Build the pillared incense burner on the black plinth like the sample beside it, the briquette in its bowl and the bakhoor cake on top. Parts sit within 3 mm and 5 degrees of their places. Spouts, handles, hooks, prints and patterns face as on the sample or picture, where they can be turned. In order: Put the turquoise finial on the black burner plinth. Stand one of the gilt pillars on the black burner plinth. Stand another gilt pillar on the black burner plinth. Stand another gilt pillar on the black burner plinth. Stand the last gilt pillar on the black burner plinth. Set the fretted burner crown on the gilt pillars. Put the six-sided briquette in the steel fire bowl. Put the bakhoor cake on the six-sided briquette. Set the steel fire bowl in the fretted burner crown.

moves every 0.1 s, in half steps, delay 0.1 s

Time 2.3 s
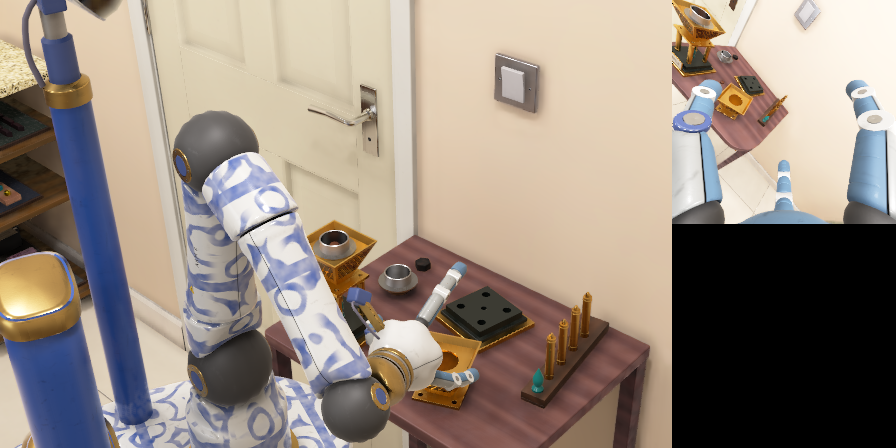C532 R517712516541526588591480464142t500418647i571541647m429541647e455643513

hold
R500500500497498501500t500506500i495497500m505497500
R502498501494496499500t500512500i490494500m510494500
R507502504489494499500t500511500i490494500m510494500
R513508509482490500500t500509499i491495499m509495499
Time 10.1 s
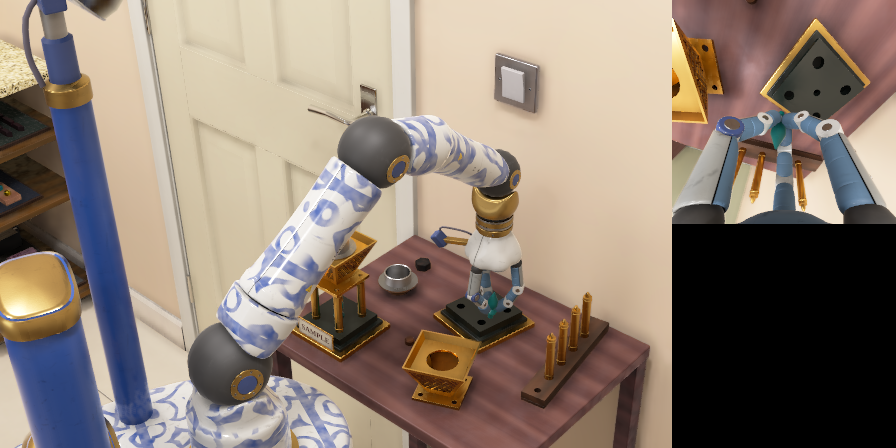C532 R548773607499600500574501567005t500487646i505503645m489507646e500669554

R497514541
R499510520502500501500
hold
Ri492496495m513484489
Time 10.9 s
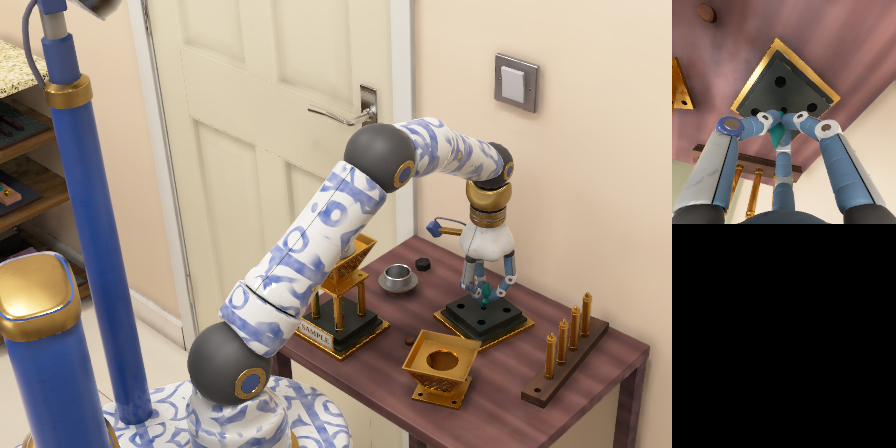C532 R547776618499600500574501567005t500487646i505503645m488506647e502675561

R500506504496500495500
R500506504493500496500
R500506504
R501508503t499513493i495497497m514484488
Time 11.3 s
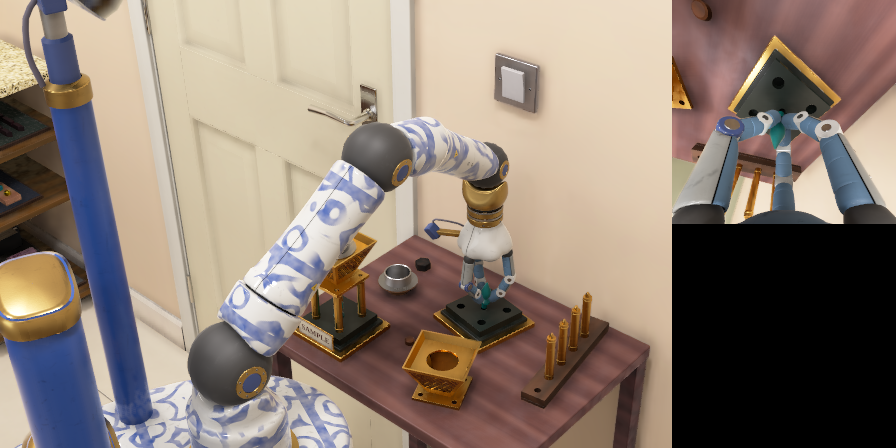C532 R547777619502600497574501567005t500487646i505503645m488506647e501676563

R500510500
R500512500
R501514498
R501514498t499512494i496498498
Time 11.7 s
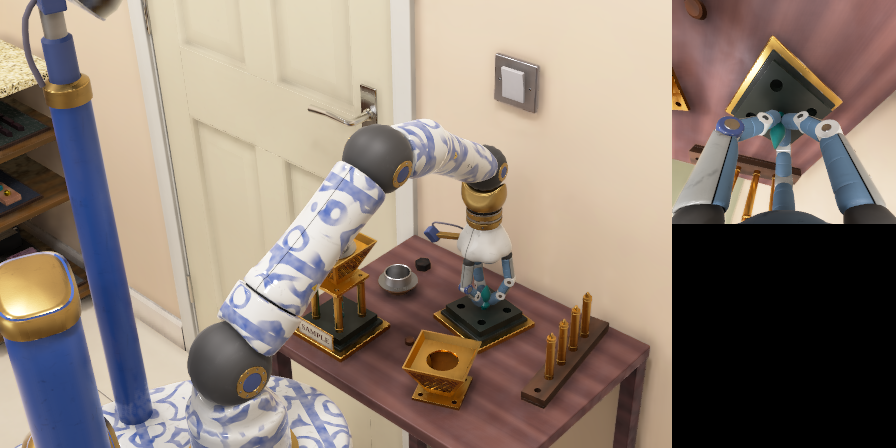C532 R547779619502600496574501567005t500487646i505503645m488506647e501677564

R501510498
Rt499512494
Rt499513494
Rt499513494m515484488
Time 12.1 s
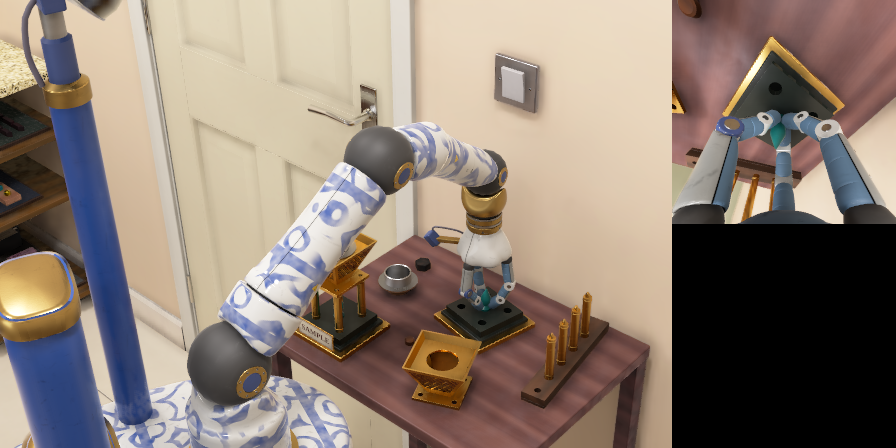C532 R547781619502600496574501567005t500487646i505503645m488506646e502678565

Rt499512494i497498498m515487489
R500502500t499506497i498499499m507492495
Rt500499500i500500499m500499500
R500500500i501500500m499500500
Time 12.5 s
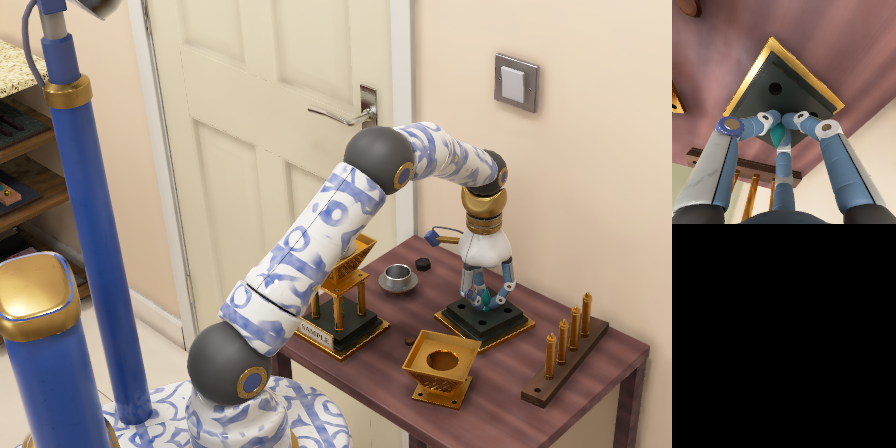C532 R547781619502600496574501567006t500487646i505503645m488507647e502678565

Rt500499500i502501500m498500500
R500498500t500498500i502501500m498501500
Rt500497500i503502500m497501500
R500498500t500490500i512507501m491504500
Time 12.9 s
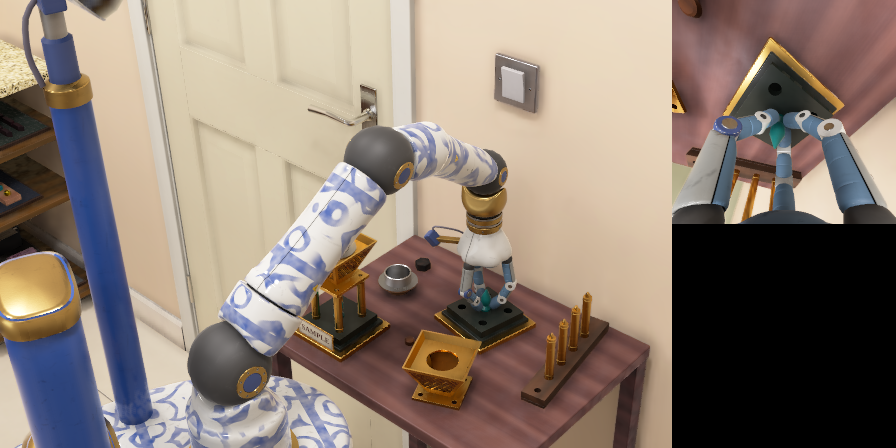C532 R547781619502600496574501567010t500485646i507504645m487508647e502678565

R500498500t500490500i512507502m493504500
Rt500495501i510506502
hold
Rt500501500
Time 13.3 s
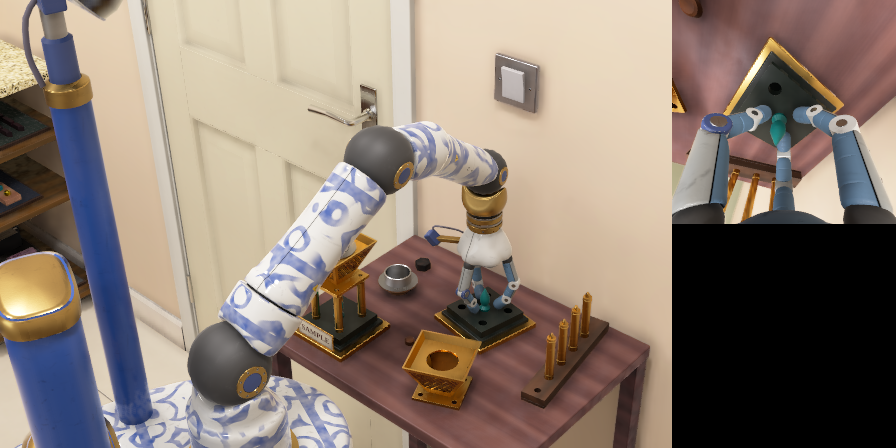C532 R547781619502600496574501567031t500475647i519511646m479512647e502678565

hold
Ri501500500
hold
hold
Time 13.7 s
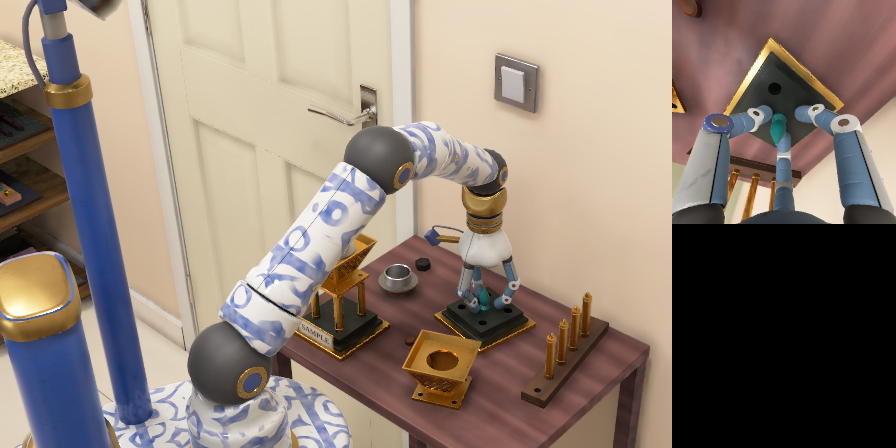C532 R547781619502600496574501567032t500476646i520512647m479512647e502677565

hold
hold
hold
hold
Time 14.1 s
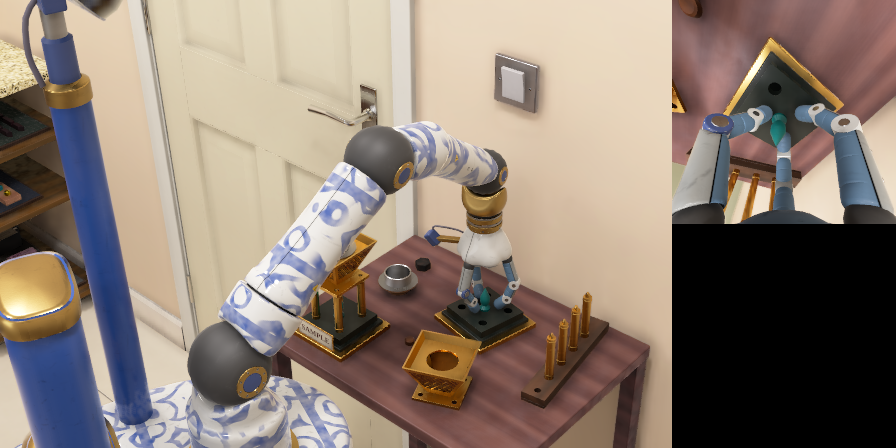C532 R547781619502600496574501567032t500476646i520512647m479512647e502677565

hold
hold
hold
hold
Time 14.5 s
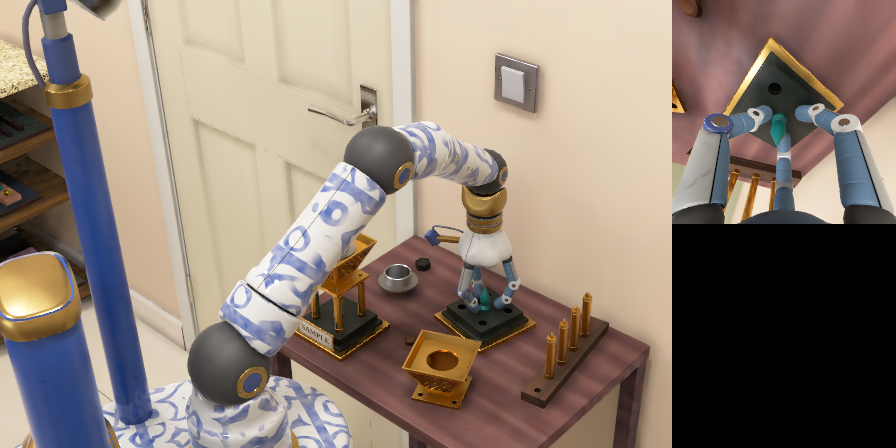C532 R547781619502600496574501567032t500476646i520512647m479512647e502677565

hold
hold
hold
hold
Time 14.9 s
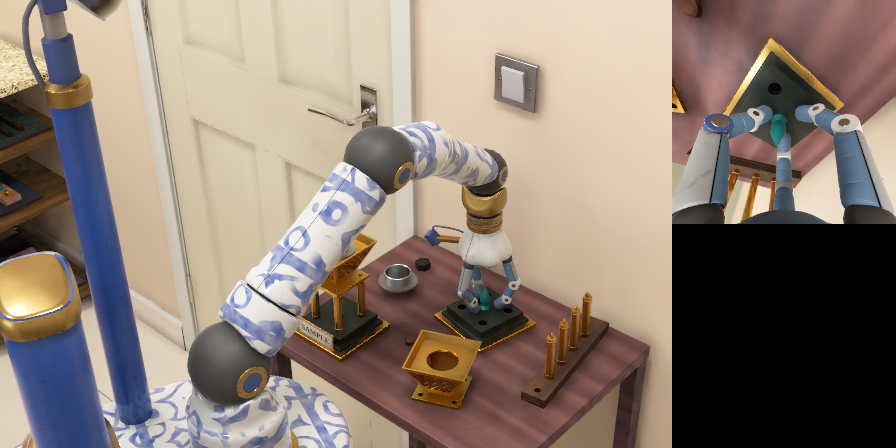C532 R547781619502600496574501567032t500476646i520512647m479512647e502677565

R497488496504502493500
R494474490508504488500
R482458473514506482500
R473450452517508480500
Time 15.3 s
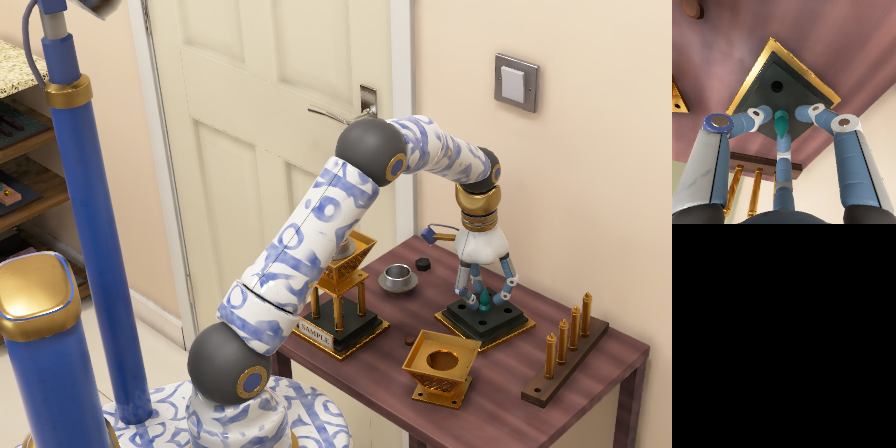C532 R546777618508600500575494566032t500476646i521512647m479512647e499673563

R460448433514508480500
R456454419513508484500
R469462415513508484500
R489470411514508482500
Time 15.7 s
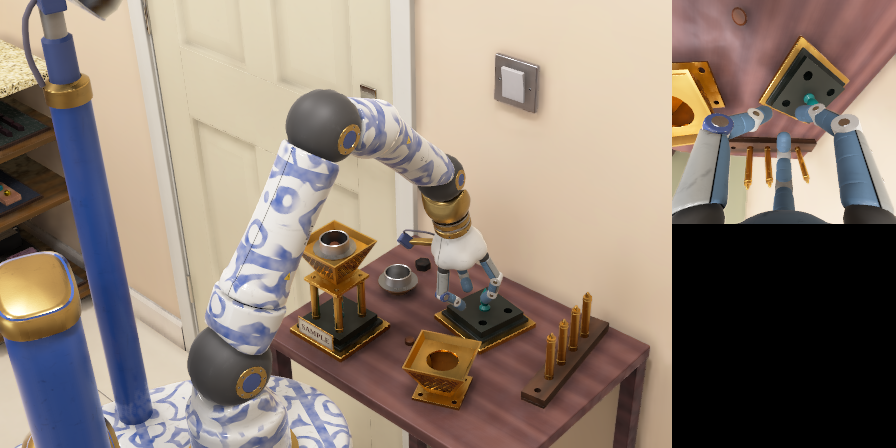C532 R538766603522597511577475559032t500476646i521512647m479512647e484656550

R515478413514508480500
R541486415516510477500
R561492424517510475500
R571496431519510476500
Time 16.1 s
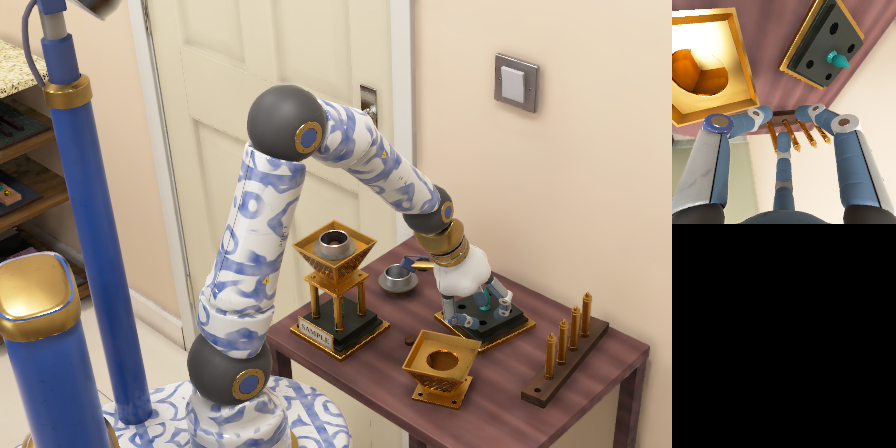C532 R544762585539590521575456550032t500476646i521512647m479512647e474648537

R572502438519510476500
R568506447517510475500
R549508466514508480500
R530510481510506485500
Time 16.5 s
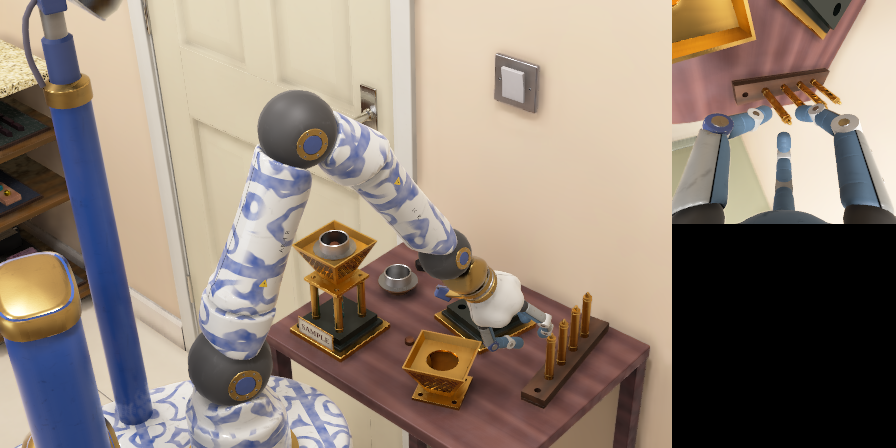C532 R559762573555578529569438537032t500476646i521512647m479512647e477648535

R515506492e507506522
hold
hold
hold
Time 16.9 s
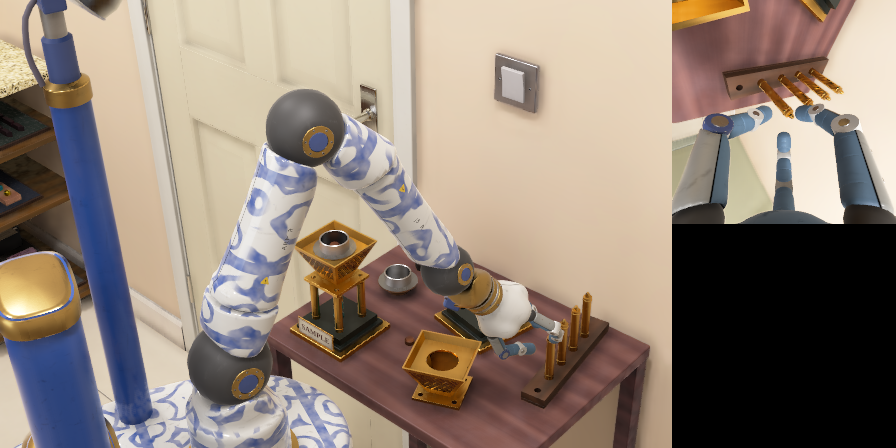C532 R562763572559574531566433534032t500476646i521512647m479512647e479650538

R504508505
R510516507
R515526510
R518530509t500502500i497499500m503498500
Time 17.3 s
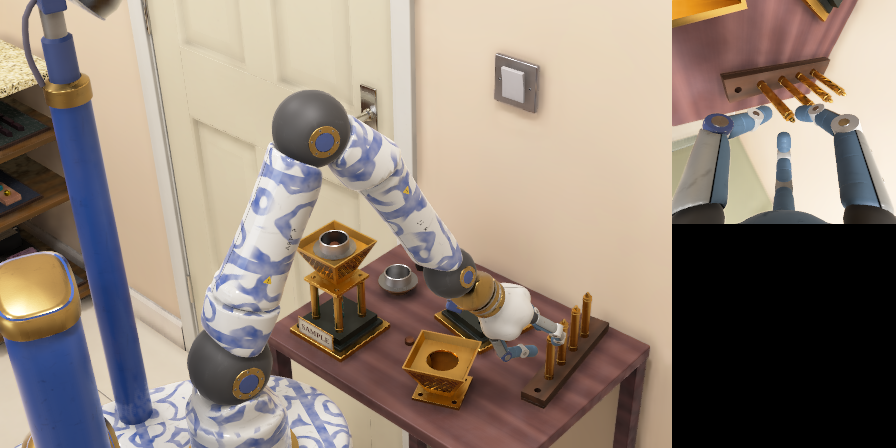C532 R563765572559574530566433534032t500476646i521512647m479512647e481651539

R516528508t500508500i492496500m508496500
R511520505t500512500i489494500m511494500
Ri493496500m508496500
R500502500t500504498i494497497m506496497
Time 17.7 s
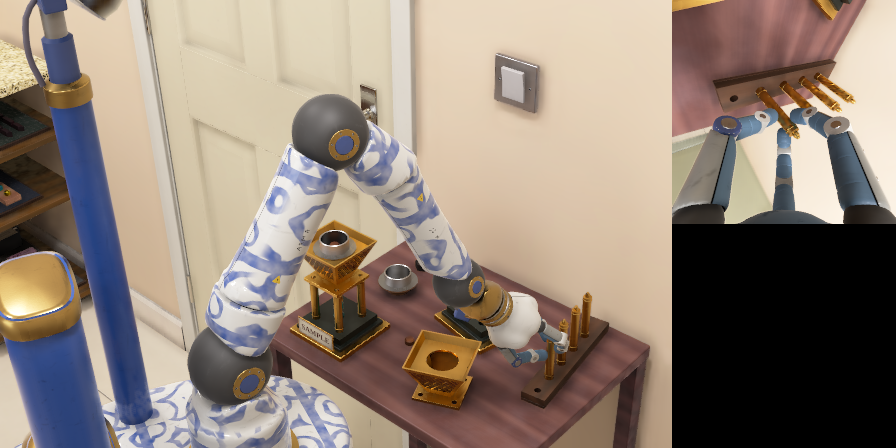C532 R566771574559575530566433534015t500485647i513508647m486508647e486654543

Rt500504497i491495494m509494494
Rt500506496i489493493m512493493
Ri490495494m511495494
hold
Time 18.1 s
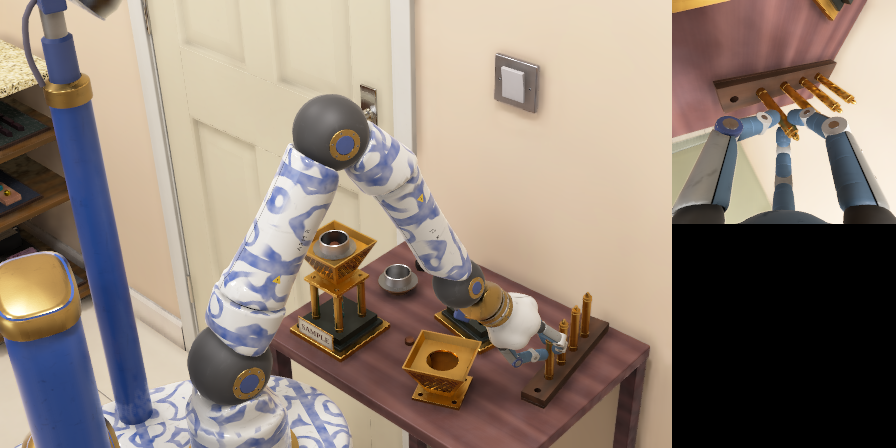C532 R566771574559575530566433534012t500486646i512506646m488506646e487655543

Ri490496495
hold
R500498500
R502488501496500507500
R501478503493500514500
R499472506494500512500
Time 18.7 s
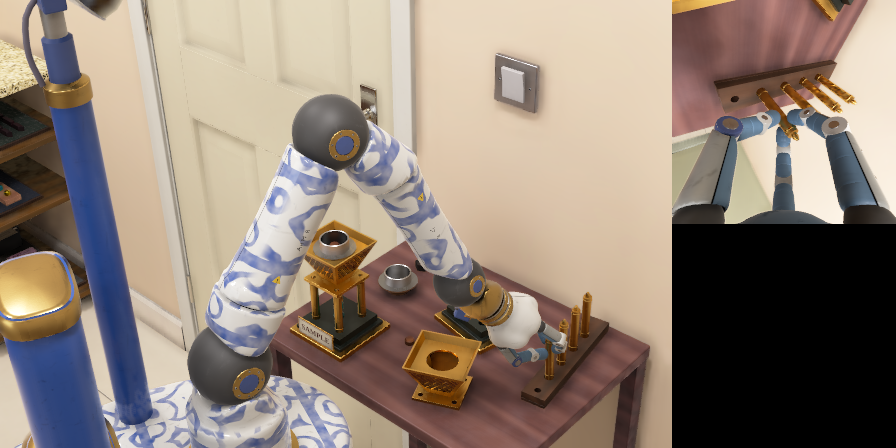C532 R566770574558576530568435535011t500486645i512506646m488506646e486654542

R495472518495500509500
R488474546
R483476572
R479478590
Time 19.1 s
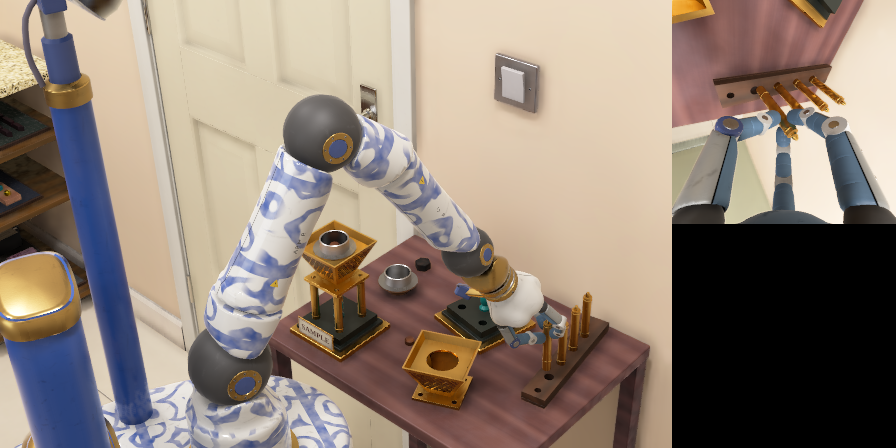C532 R565765579552581527572441537011t500487645i512506646m488506646e483652539

R479480599i489497495
R476482604m511496494
R471484604
R467488600
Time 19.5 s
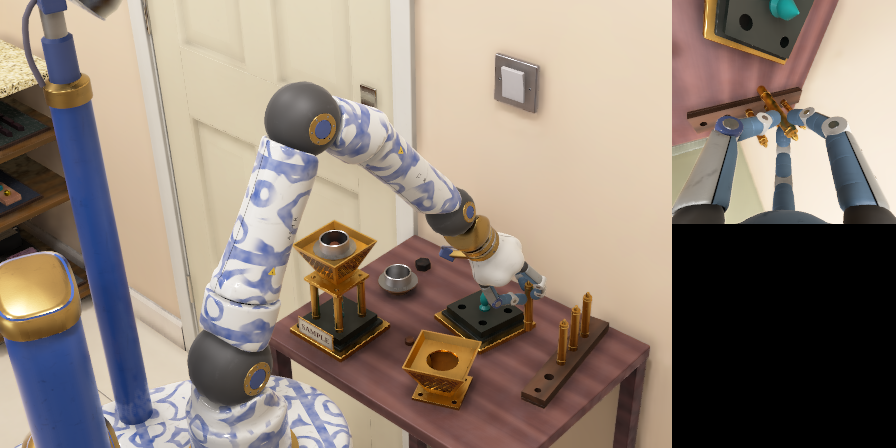C532 R560761600552581526572441537011t500487645i512506646m488506646e477653551

R463492595
R456500583
R455508567i489497495
R467514542
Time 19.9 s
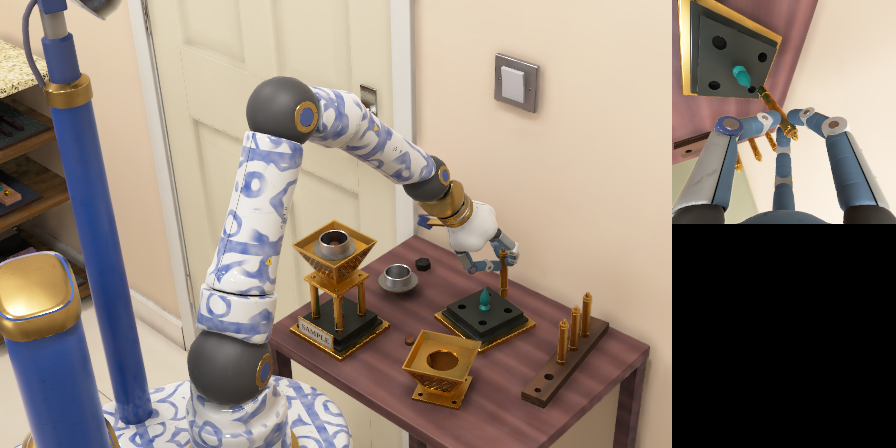C532 R553759618552581526572441538011t500487645i512506646m488506646e470657563

R482516522
R492512507
hold
Rt500504498m511497494
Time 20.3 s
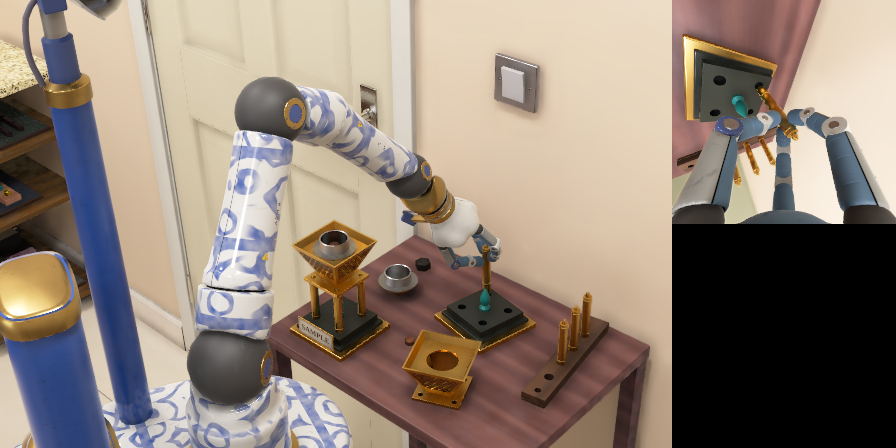C532 R547762627553581526572441537011t500487645i512506646m488506646e466659568

hold
hold
R503502499501500503500
R506506501502500505500
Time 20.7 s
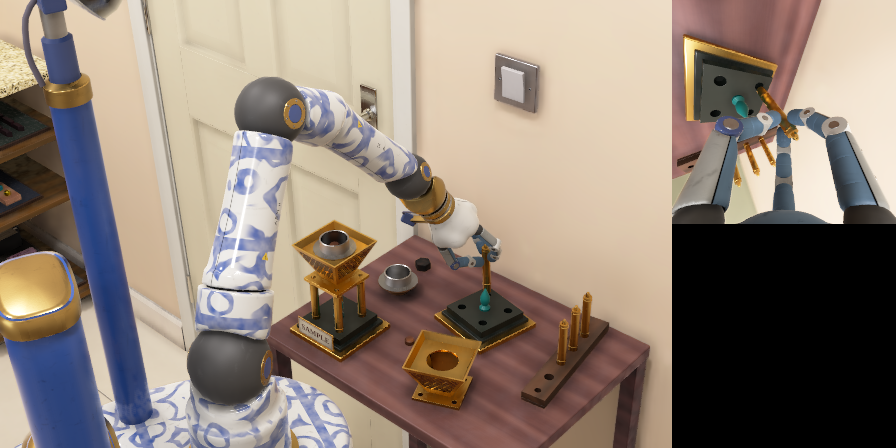C532 R547762627553581527571441538011t500487645i512506646m488507646e466659568

R506508501i488497494
R503508499
R500510500502500501500
R501514498
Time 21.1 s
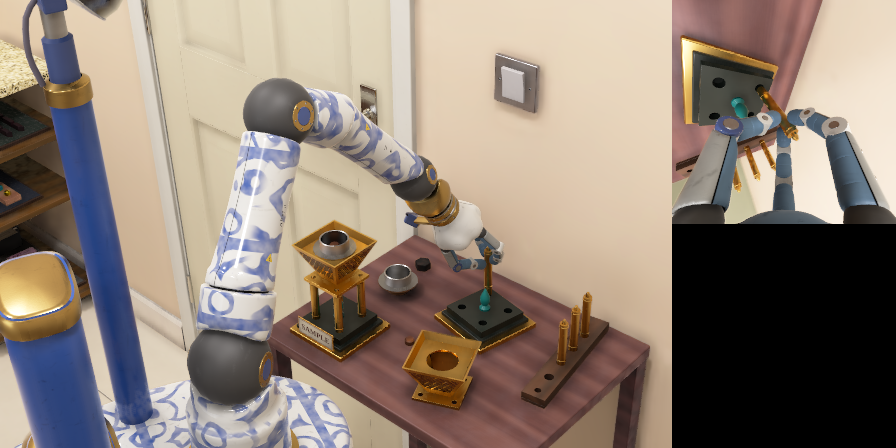C532 R548764627551582527573442537011t500487645i512506646m488507646e469660568

R501516498m512496494
R498514499
R500508500
R500502500
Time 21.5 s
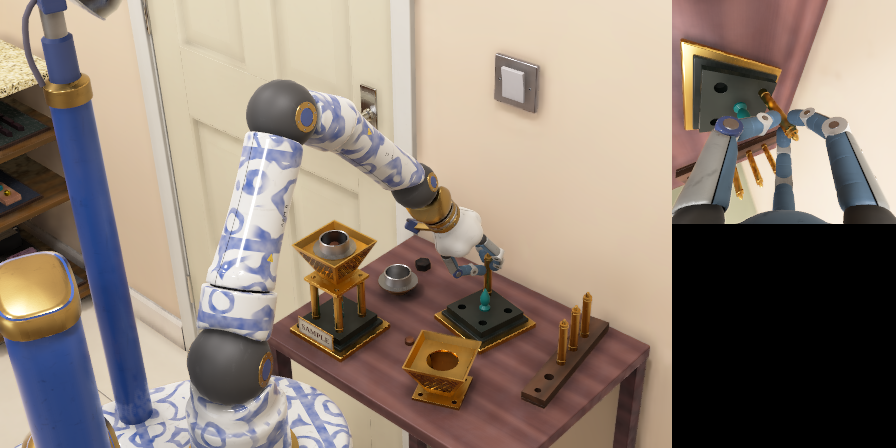C532 R548767627550582528573443537011t500487645i512506646m488507646e470661569

hold
hold
Rt500503499i491498496m509497496
R500498500t500501500i497499499m503499499
R500496500t500499500i501500500m499500500
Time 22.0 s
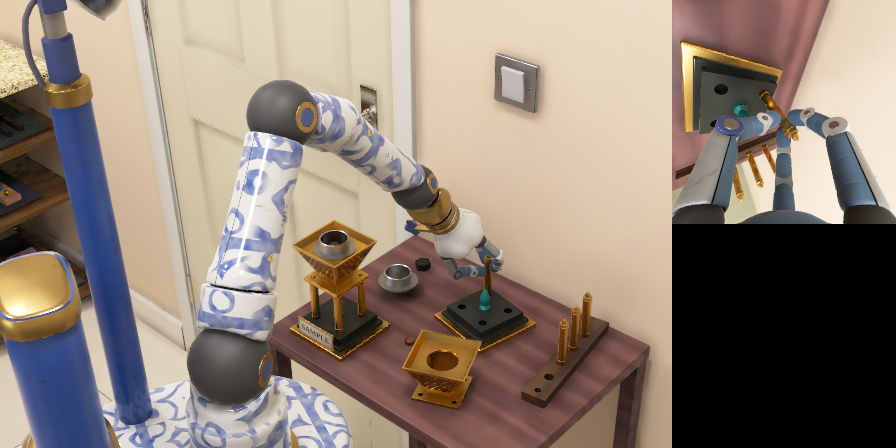C532 R548768627550582528573443537011t500487645i512507646m488507646e470661570

Rt500499500i501501500m499501500
Rt500498500i501501500m499501500
Rt500497500i502501500m499501500
Rt500494500i505503500m495503500
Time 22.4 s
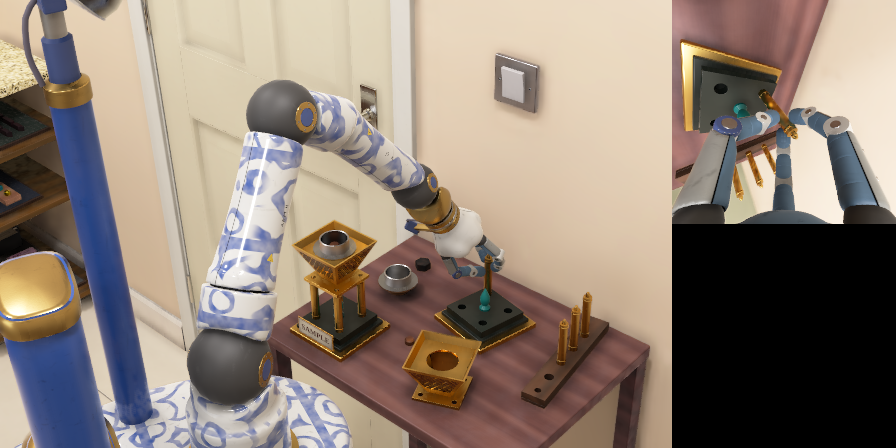C532 R548767627550582528573443537015t500486645i514507646m486508646e470661569

Rt500493501i506504500m494504500
Rt500494501
Ri503502500
hold
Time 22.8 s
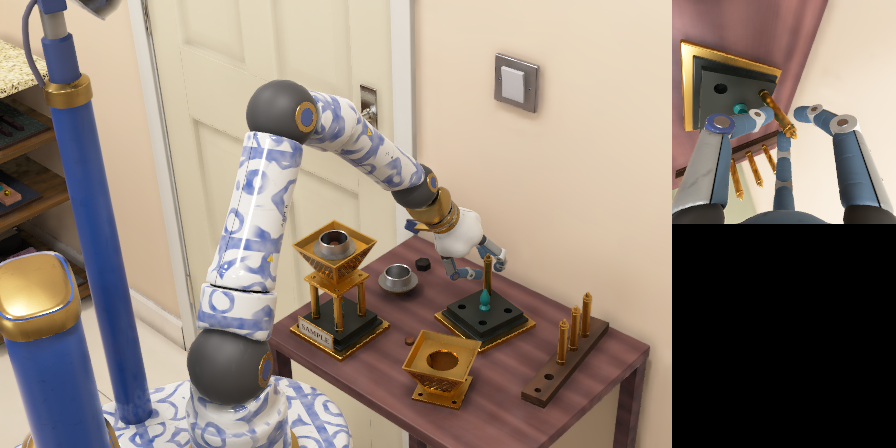C532 R548767627550582528573443537030t500477646i520511646m480511646e470661569

Rt500499500i501501500
R498498499
R497490496
R495480493
R492466485501500498500
R495454475
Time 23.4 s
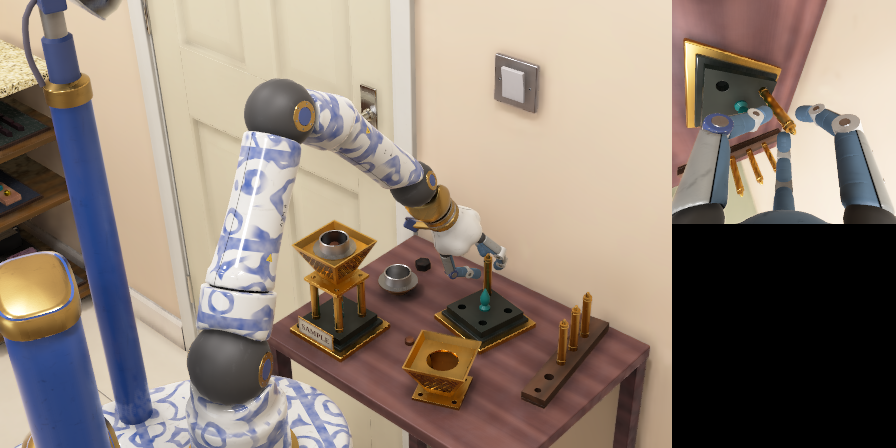C532 R547765626550582528573442537031t500476646i521512646m480512646e469659568

R506458462499500497500
R519472449499500497500
R533488436501500498500
R541496424502500496500
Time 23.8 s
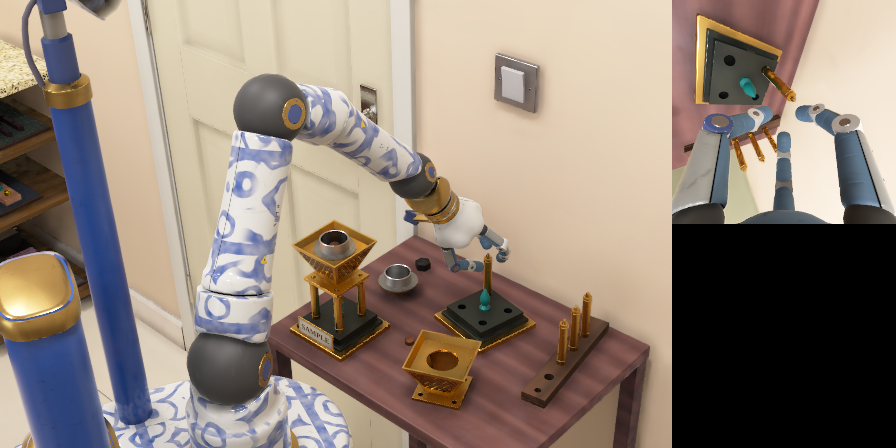C532 R549757618552581528572441537031t500476646i521512646m480512646e467654560

R545504415503502495500
R544508414501502494500
R542512414501500494500
R541514411502500492500
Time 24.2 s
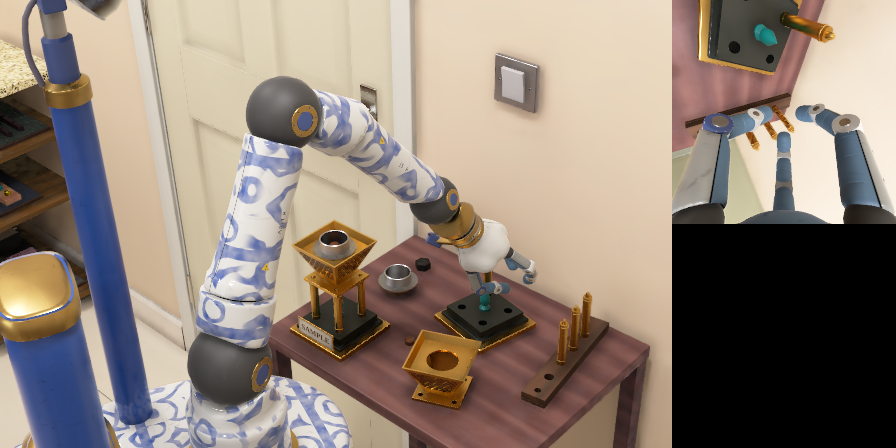C532 R558757601555579529570438535031t500476646i521512646m480512646e472652551

R538516421502500492500
R535518432501500494500
R526518453502500496500
R518514473502500496500
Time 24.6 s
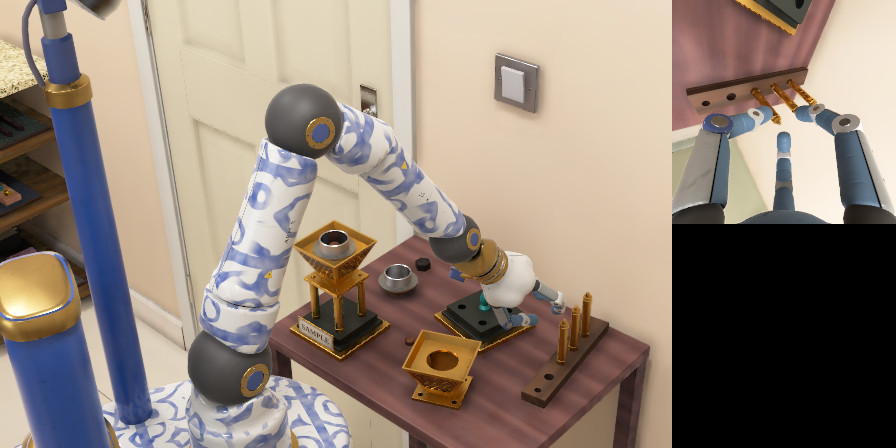C532 R566761584559575530567434535031t500476646i521512646m480512646e479652544

R509508491
hold
hold
hold
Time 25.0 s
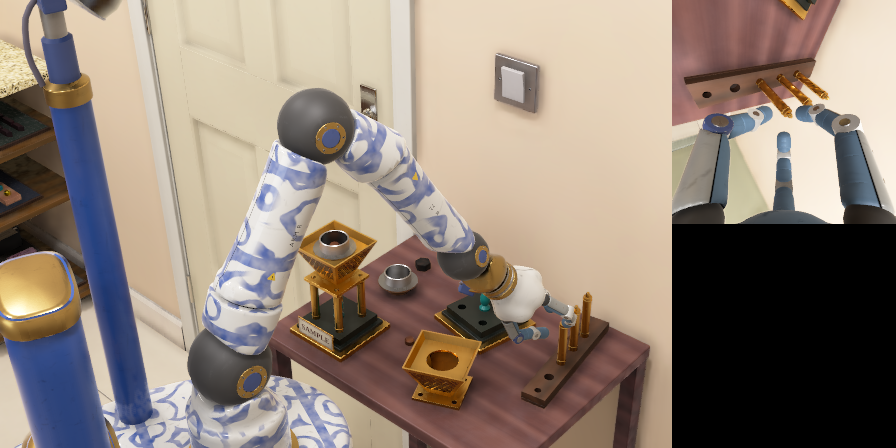C532 R568763581560574531566433534031t500476646i521512646m480512646e482653544

R504508502e501506516
R509518505500502500500e510514525
R516526508
R519532507t500502500i498499500m502499500
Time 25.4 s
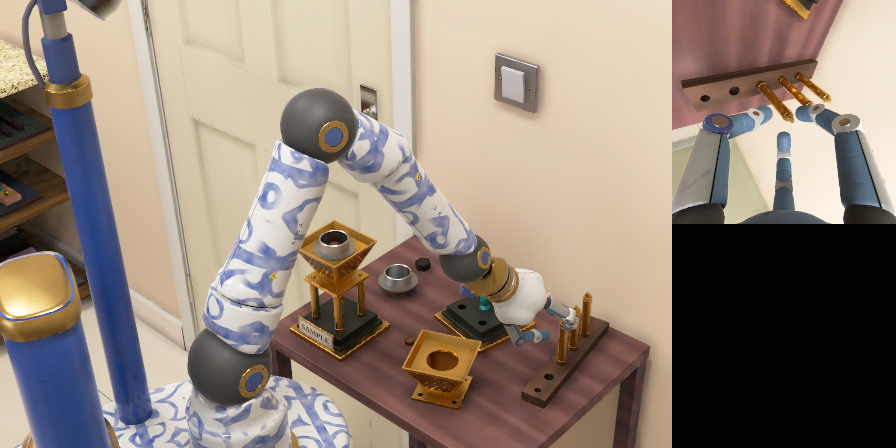C532 R569765581560574530566433534031t500476646i521512646m480512646e483654547

R516528508t500507500i493496500m507496500
R511518505t500511500i490494500m510494500
R504510502t500511500i490494500m510495500
Rt500503499i496497498m505497498
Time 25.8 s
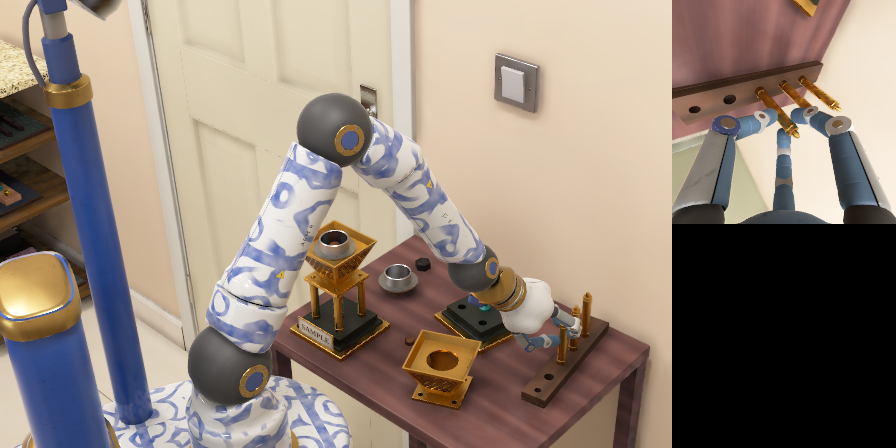C532 R573771583560574530566433534015t500485646i514508647m486508647e487658551

R500500500t500504497i492496495m508495495
Rt500506496i489494492m511493492
Rt500506497i489496494m510495494
hold
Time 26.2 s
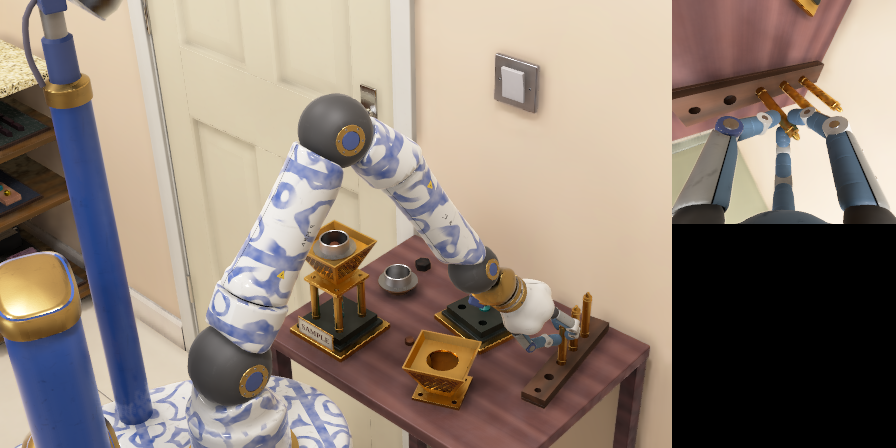C532 R573771583560574530566433534011t500487645i513506646m488506646e488658551

Ri490497495
hold
R500498500499500502500m510496495
R499490502495500509500
R501478503493500514500
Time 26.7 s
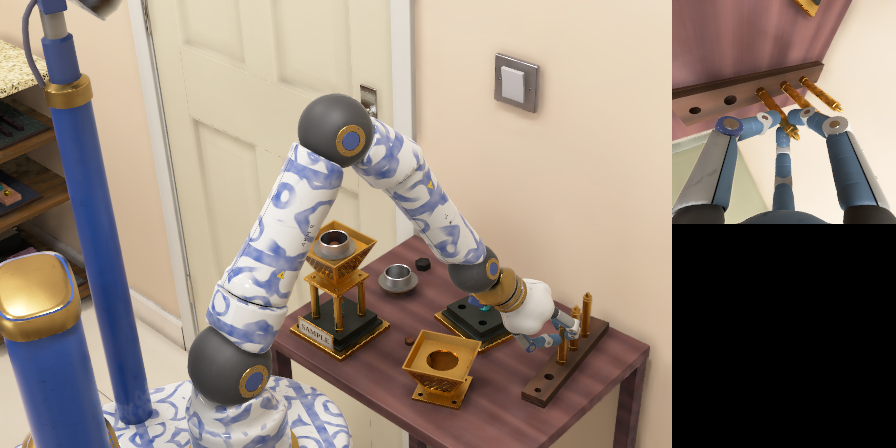C532 R573771583559575530566433534011t500487645i512506646m488506646e488658551

R496474503494498512500
R487474507496494507500m511497495
R469474520498488504500
R447476534500484500500
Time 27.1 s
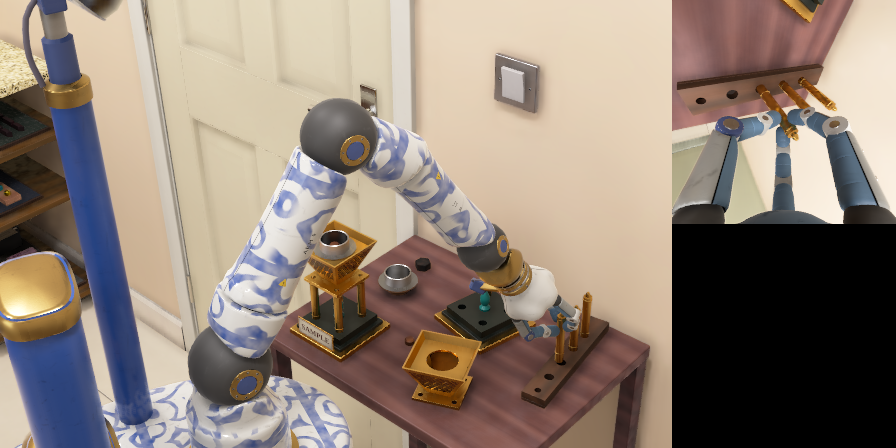C532 R572767583553580527571440537011t500487645i512506646m488506646e489655541

R431476543500482500500
R420478551500480500500
R418482555500478500500i490498495
R419484562500478500500t500504498
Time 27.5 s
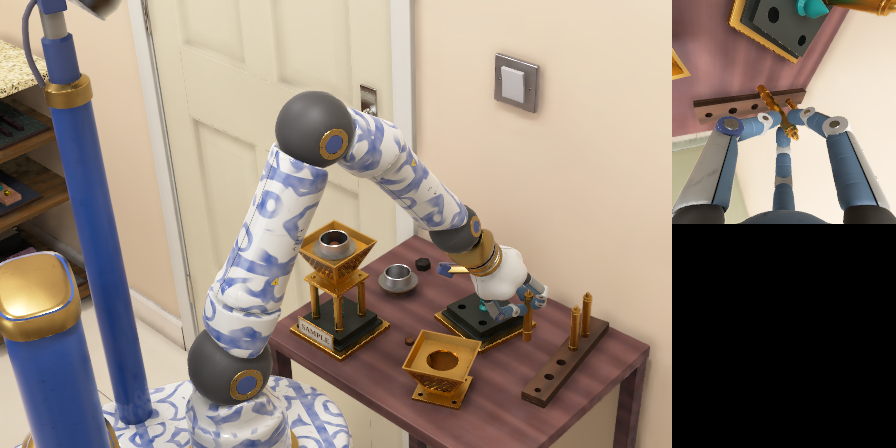C532 R558761593549581534566441547011t500488645i513506646m488506646e480651540

R427490568499476502500i489498495
R436496573501474503500
R452504572502472501500
R464512567500470500500
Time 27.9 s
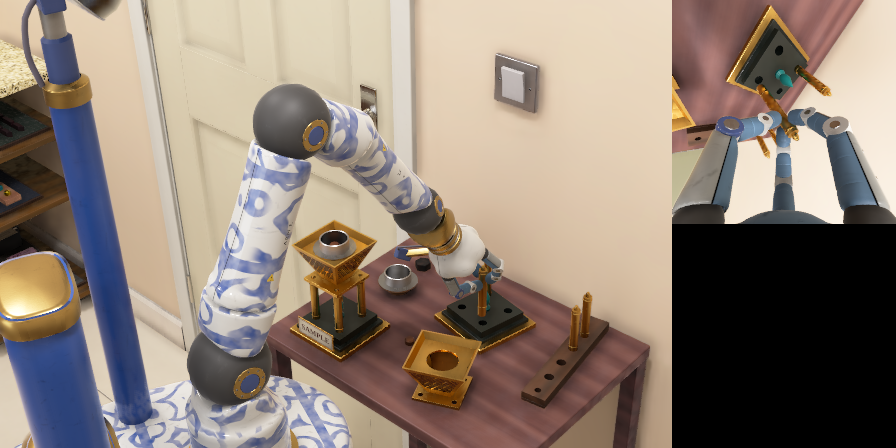C532 R542759607542581542556441558011t500488645i512507646m488506646e475649540

R478518547500474500500m512497494
R490518524502482501500
R495510509502490501500
Rt500503499
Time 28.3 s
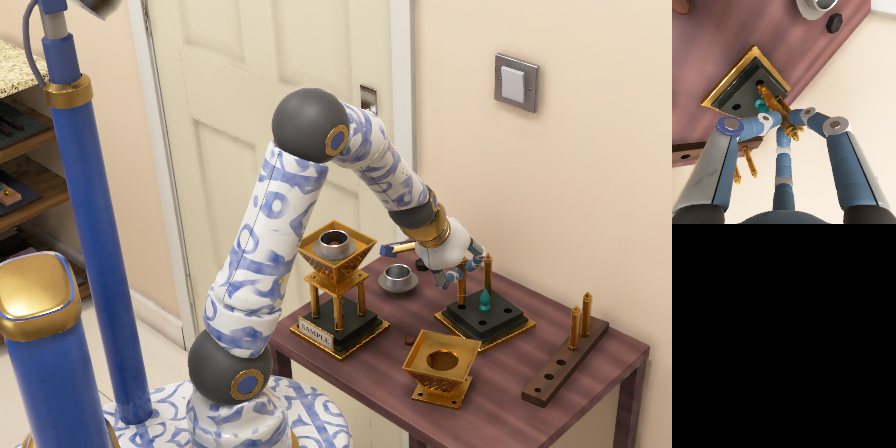C532 R536762618534581549545441567011t500488645i512507646m488507646e481652542

hold
hold
R503502499
R504506500
